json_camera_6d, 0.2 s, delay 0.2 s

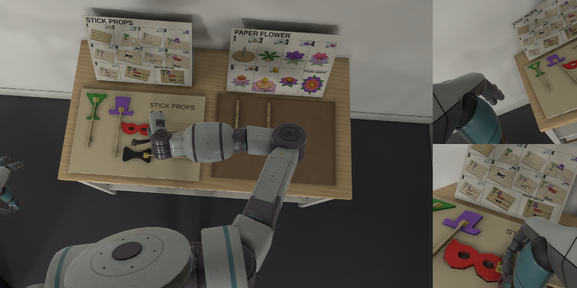R -271 -65 1534, -31 21 93, 9 -96 25, 0, tips 24 49 133, 28 66 135, 9 55 86. L -674 138 1226, -2 24 97, 13 96 -23, 119, tips 21 14 152, 30 -130 154, 6 -130 154. Base. Camera 1504, 1 -24 -97
{"right": {"position": [-0.271, -0.065, 1.534], "rotation": [-0.945, -0.165, -0.283, 0.094, -0.964, 0.250], "gripper": 0.000, "thumb": [0.024, 0.049, 0.133], "index": [0.028, 0.066, 0.135], "middle": [0.009, 0.055, 0.086]}, "left": {"position": [-0.674, 0.138, 1.226], "rotation": [0.992, -0.121, 0.046, 0.129, 0.964, -0.231], "gripper": 0.119, "thumb": [0.021, 0.014, 0.152], "index": [0.030, -0.130, 0.154], "middle": [0.006, -0.130, 0.154]}, "base": [0.000, 0.000, 0.000]}

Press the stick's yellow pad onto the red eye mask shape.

{"right": {"position": [-0.271, -0.062, 1.542], "rotation": [-0.945, -0.165, -0.283, 0.094, -0.964, 0.250], "gripper": 0.000, "thumb": [0.024, 0.051, 0.132], "index": [0.027, 0.063, 0.134], "middle": [0.009, 0.054, 0.086]}, "left": {"position": [-0.674, 0.138, 1.226], "rotation": [0.992, -0.121, 0.046, 0.129, 0.964, -0.232], "gripper": 0.119, "thumb": [0.021, 0.014, 0.152], "index": [0.030, -0.130, 0.154], "middle": [0.006, -0.130, 0.154]}, "base": [0.000, 0.000, 0.000]}
